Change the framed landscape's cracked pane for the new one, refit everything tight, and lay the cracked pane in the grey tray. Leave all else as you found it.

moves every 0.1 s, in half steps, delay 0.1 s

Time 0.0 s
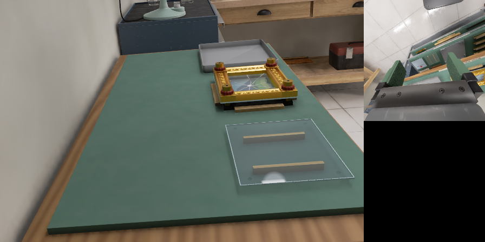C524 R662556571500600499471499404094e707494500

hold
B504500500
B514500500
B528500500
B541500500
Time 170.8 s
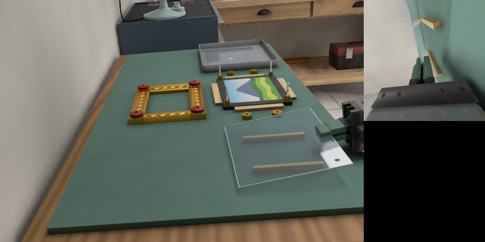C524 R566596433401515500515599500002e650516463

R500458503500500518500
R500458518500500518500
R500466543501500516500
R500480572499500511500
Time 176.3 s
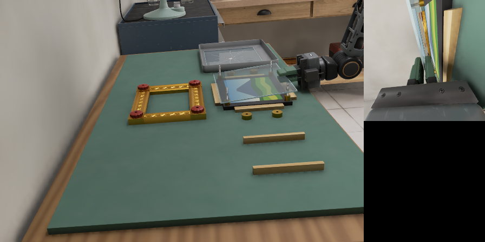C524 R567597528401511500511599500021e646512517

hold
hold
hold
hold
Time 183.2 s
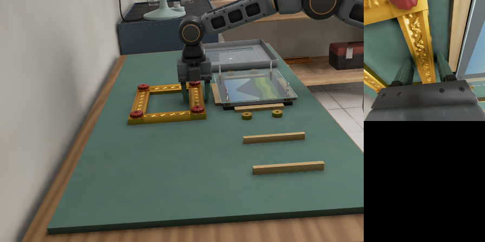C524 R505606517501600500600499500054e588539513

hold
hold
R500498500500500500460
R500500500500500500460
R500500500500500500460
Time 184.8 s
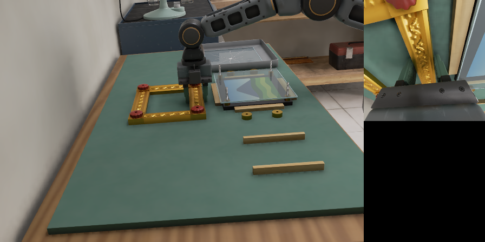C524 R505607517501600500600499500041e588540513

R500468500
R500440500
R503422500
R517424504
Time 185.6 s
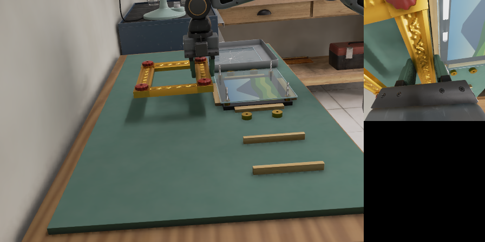C524 R515588519501600500600499500041e600520513

R594496515
R594498515
R594500515
R594498515
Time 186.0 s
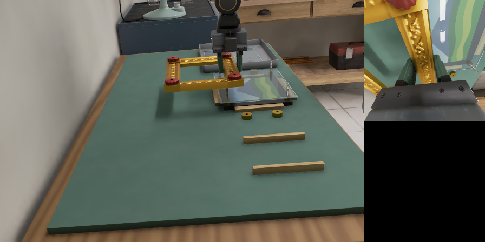C524 R536587523501600500600499500041e617506514

R594498515
R594498515
R588500515
R573502513
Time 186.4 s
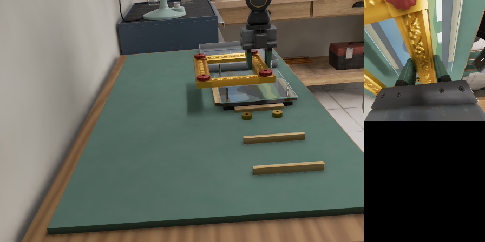C524 R557587526501600499600499500041e633498513

R556506509
R532508506
R513506502
hold
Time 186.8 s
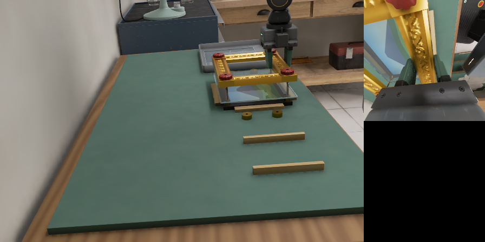C524 R567589528502600499600498500041e639496513

R500498500500500503500
hold
hold
hold
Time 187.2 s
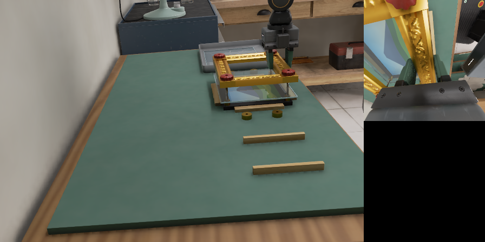C524 R567589528501600499600499500041e639496513

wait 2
R500502500500500503500
R500508500
R500512500
R499514501
R499516501
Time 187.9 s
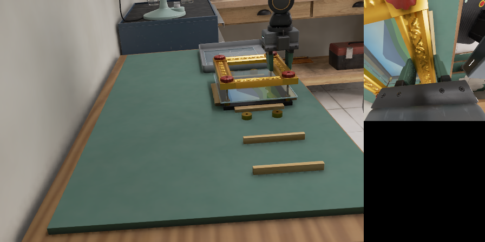C524 R567591528501600499600499500041e638496513

R500516500
R500516500
R500516500
R500516500
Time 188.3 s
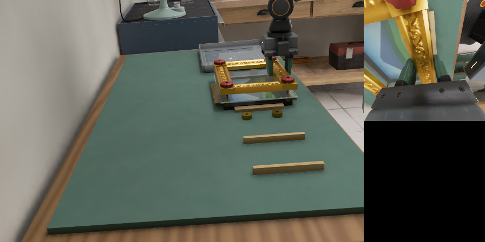C524 R567595528501600499600499500041e635497514

R500516500
R500514500
R500510500
hold
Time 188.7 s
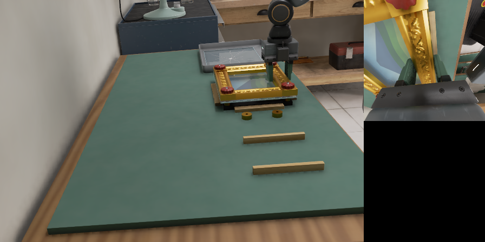C524 R567599528501600499600499500041e634498514

hold
R499500499
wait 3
R500502500500500500515
hold
hold
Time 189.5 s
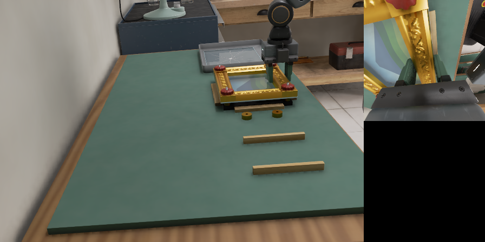C524 R567599528501600500600499500041e633498514

hold
hold
hold
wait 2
R500488500
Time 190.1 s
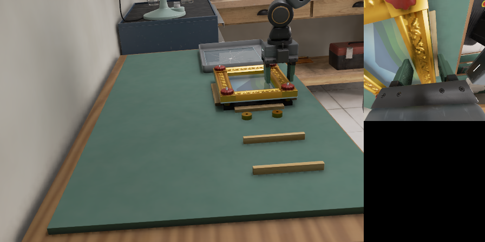C524 R567600528501600500600499500056e633498514

R499472501
R498454507
R496446514500500500492
R494454535
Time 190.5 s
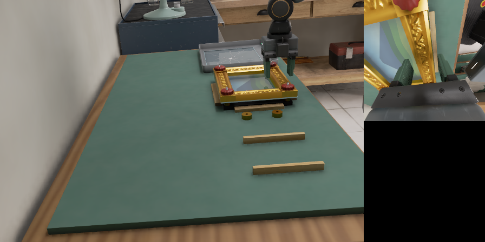C524 R567591529501600500600499500056e638496513

R487470557
R481486578
R478496589
R476500594
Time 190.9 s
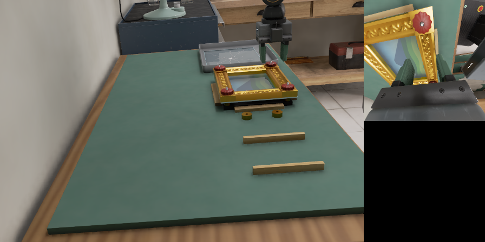C524 R564586543501600499600499500048e634498518

R476502594
R478502592
R481504590
R483518571
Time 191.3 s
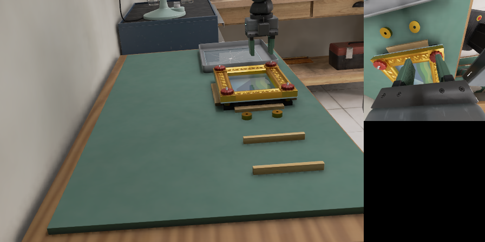C524 R559587563501600499600499500048e626503527

R487536552
R493550528
R497556511
R499542501
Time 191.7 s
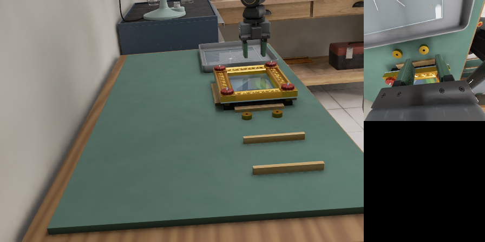C524 R556595573501600499600499500048e620508533

R500524500
R501510499
hold
hold
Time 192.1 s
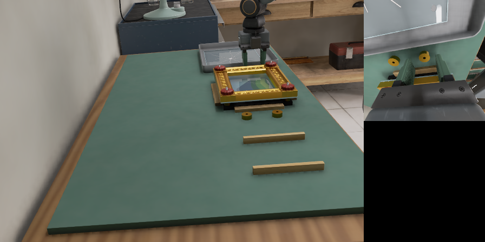C524 R556600573501600499600499500048e619509534

hold
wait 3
R499508501
R499518501500500500486
R500524500
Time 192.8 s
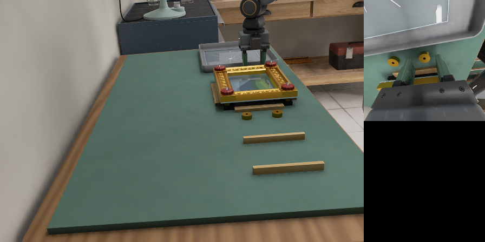C524 R556602573501600499600499500048e619510534

R501526501
R501522501
R500514500
R500506500
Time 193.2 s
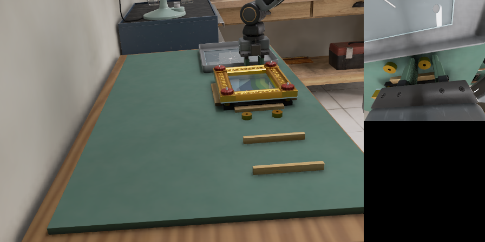C524 R556607573500600499600500500034e617511535

R500502500
R500500500500500500466
hold
hold
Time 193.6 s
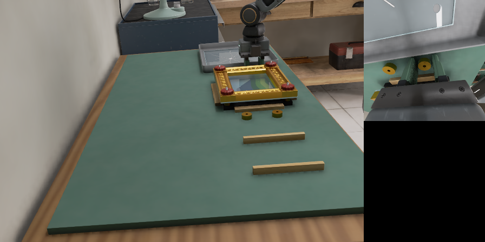C524 R556607573500600499600500500029e617511535

hold
hold
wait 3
R500488500
R500472500
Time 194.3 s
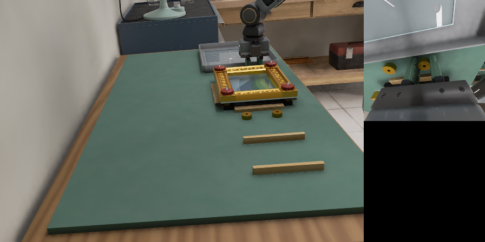C524 R556606573501600499600499500025e617511535

R500446500
R500430500500498500500
R505428490500486500500
R511436479500472500500
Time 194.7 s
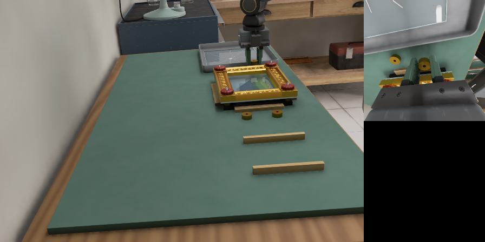C524 R556594573500600499600500502025e622506532

R523452463500450500500
R531472448500430500500
R533482441500418500500
R533488444500420500500
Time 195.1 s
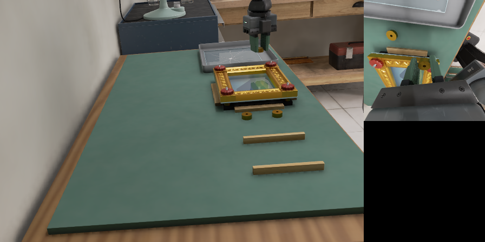C524 R562585564500600500590500543025e631500524

R528494456499438499500
R517500471499460499500
R506504486500480500500
R503504497500494500500
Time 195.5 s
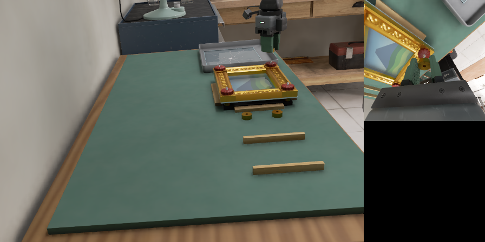C524 R567584555500600499565500576025e636498520

hold
hold
R500500500
hold
hold
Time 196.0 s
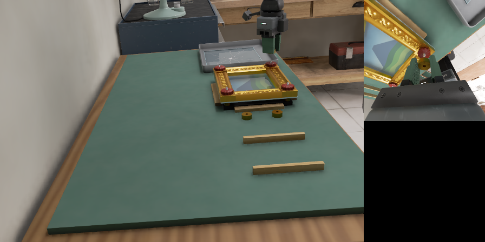C524 R567585555500600499564500577025e636498521

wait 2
R500508500
R500516500
R500522500
R499524499
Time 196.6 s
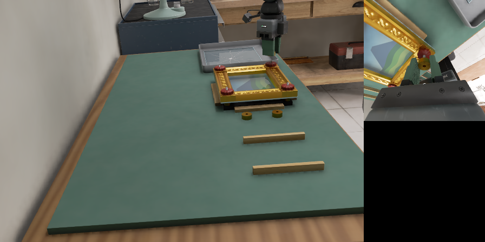C524 R567588555500600499564500577025e634498521

R499520499
R500514500
R500508500
R500506500
